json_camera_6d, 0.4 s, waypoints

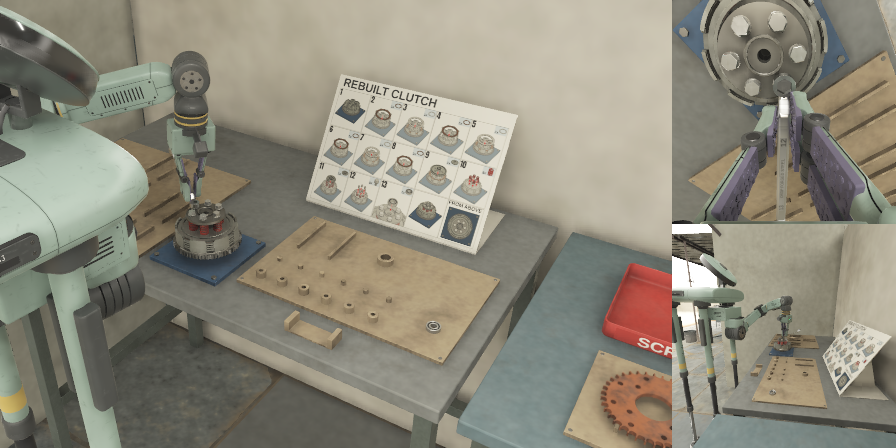R -293 -72 1478, -11 83 55, -91 14 -38, 10. Base. Camera 856, 3 -85 -53
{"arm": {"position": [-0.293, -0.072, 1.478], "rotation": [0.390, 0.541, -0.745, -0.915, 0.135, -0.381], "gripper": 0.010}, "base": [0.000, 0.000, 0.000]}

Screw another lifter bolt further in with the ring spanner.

{"arm": {"position": [-0.270, -0.068, 1.473], "rotation": [-0.551, 0.465, -0.693, -0.833, -0.353, 0.425], "gripper": 0.000}, "base": [0.000, 0.000, 0.000]}
